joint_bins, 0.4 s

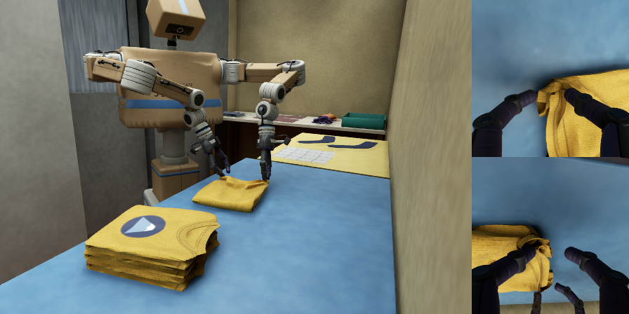R joints 86 -13 -110 98 -56 -33 65, 319 102 841, 33 37 -87, -65 75 8, 33, tips 0 -25 146, 0 24 146. L joints 94 36 -113 107 -53 -16 -71, 437 208 847, 29 -17 -94, 63 -71 32, 32, tips 0 25 146, 0 -24 147. Torso joints 498. Base. Camera 1227 -349 1169, -85 46 -26, 47 88 2

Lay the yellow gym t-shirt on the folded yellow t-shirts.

124 132 132 128 137 132 124 68 128 128 128 128 128 128 135 116 126 122 106 140 138 67 128 128 128 128 128 128 128 128 128 128
